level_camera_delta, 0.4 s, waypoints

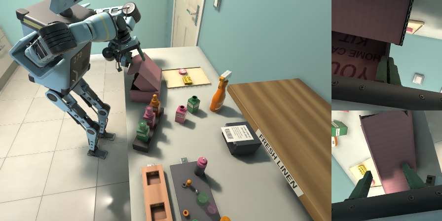R -136 527 895, 42 91 -3, -90 42 6, 67. L -127 606 1009, 98 19 -7, 7 -3 100, 3. Base. Camera 735, 3 72 70, 100 -4 0

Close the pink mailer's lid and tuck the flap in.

R496493500499500500501 L500500500500500500498 B500500500
